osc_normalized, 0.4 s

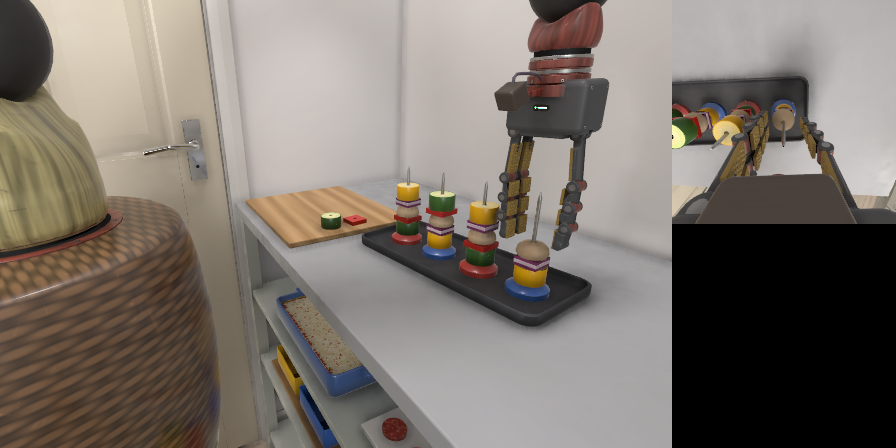R 497 -382 101, 1 0 -100, -25 -97 0, 51. Camera -20 -510 279, 69 65 -33, 68 -74 -3

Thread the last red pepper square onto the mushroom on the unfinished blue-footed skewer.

[0.026, 0.183, 0.499, -0.002, -0.003, 0.000, 0.31]
